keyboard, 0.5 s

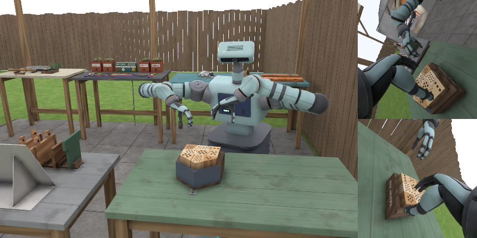R 25 475 1411, 16 96 -21, 60 -26 -75, 52, tips 13 7 104, 18 72 105, 3 71 105. L 193 427 1340, -17 98 -14, 95 13 -29, 75, tips 13 5 104, 18 -83 105, 3 -83 105. Base. Camera 1491, 0 30 95, 100 2 0

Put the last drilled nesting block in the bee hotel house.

L> d21 f6 w15 k1 j2
